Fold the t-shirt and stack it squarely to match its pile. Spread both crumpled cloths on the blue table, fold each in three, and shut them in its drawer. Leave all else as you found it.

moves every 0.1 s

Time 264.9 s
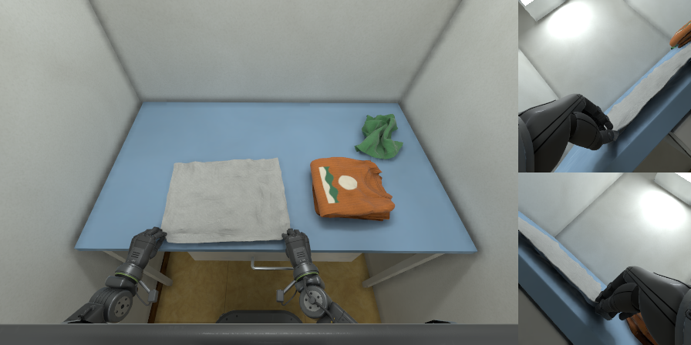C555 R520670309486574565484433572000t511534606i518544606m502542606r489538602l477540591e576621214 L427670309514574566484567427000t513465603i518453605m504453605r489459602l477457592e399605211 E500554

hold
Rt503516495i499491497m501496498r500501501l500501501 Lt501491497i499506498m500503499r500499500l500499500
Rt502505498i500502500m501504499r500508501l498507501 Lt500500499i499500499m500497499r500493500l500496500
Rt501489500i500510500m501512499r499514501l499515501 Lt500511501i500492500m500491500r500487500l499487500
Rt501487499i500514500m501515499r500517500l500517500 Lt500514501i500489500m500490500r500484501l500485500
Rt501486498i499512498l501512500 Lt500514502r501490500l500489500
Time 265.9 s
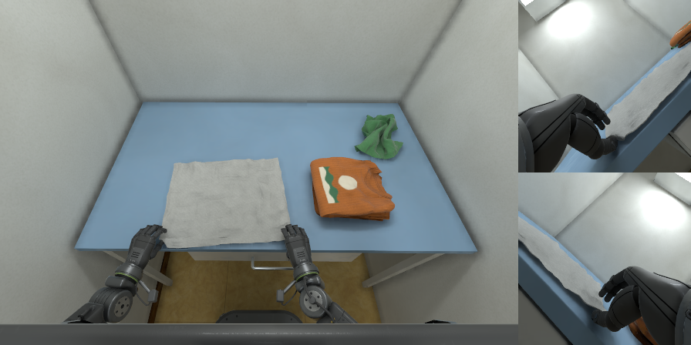C555 R521669309486574565484433572023t513523604i518558605m504558605r489558602l477559592e576621214 L427669309514574566484567427023t513477604i518442605m504443605r489442602l477441591e399605211 E500554

Lt499503501
Rt500496500
Rt500496501 Lt499504501
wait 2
R501501497t500496501 L499500497t499505501
R501500493 L497500493
R502500487t499495501 L494500488
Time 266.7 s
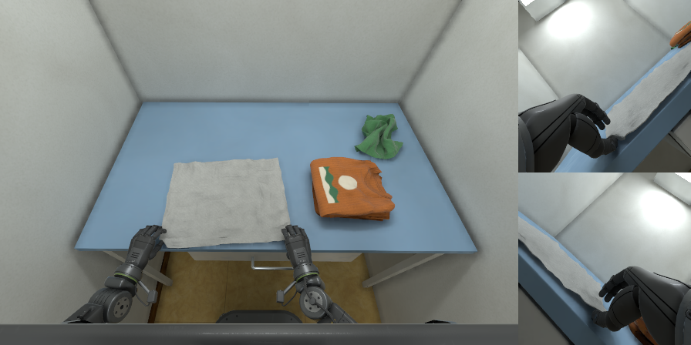C555 R521669309486574565484433572023t513523604i517558605m504558605r489558602l477560592e577620213 L427669308514574566484567427023t513477604i518442605m504443605r489442602l477440592e398604210 E500554

R502499483 L493500483t499506500
R503498480 L493499480
R503496480t500495501 L494498480
R502494482498501500500t500495501 L497495482498500500500
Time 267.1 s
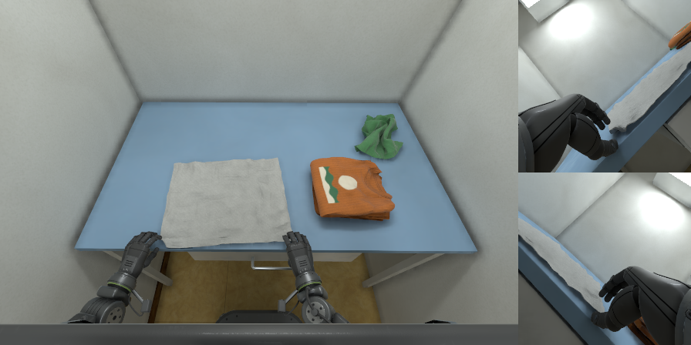C555 R521669303486574565484433572026t512520605i517558605m504558605r489558602l477560592e579618210 L424669303514574566484567427026t512481604i518442605m504443605r489442602l477440592e397601208 E500554

R501491485496501500500t500498500e496492479 L499492485497500500500t500500501
R500485488495501499500t500502499e491492474 L501486488495500501500t501497500
R500480489494500499500t500504499e488490471 L503480489494500501500
R501476491494500498500 L504474491494500501500
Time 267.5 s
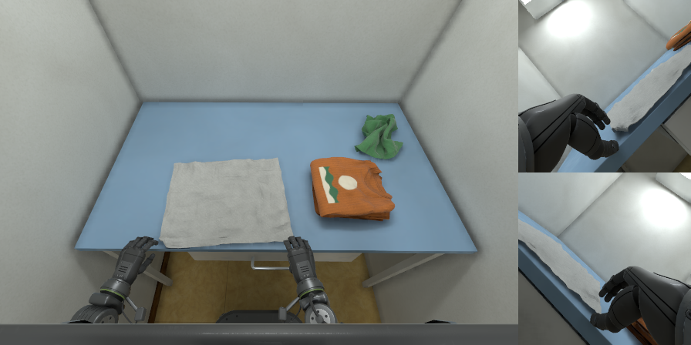C555 R521665298487578562484437576026t512519604i517558605m504558605r489558602l477560592e577616203 L424666298513577562484563424026t512481605i518442605m504443605r489442602l477440592e396597203 E500554

R501474493494500499500 L506472493494500501500
R501476496495500499500 L506475495495500501500t500499500
R500480498 L505479497496500501500
R500487499498500499500 L504487499
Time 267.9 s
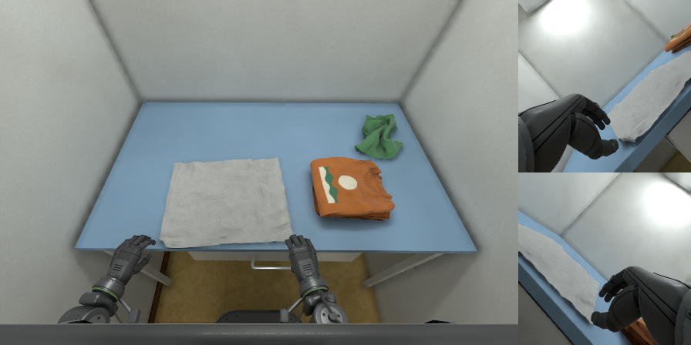C555 R521658297488581557483442580025t512521604i517558605m504558605r489558602l477560592e574613196 L426658296512581557484558420025t513479604i518442605m504443605r489442602l477440592e398593196 E500554

hold
R501498500
hold
hold
B501500500
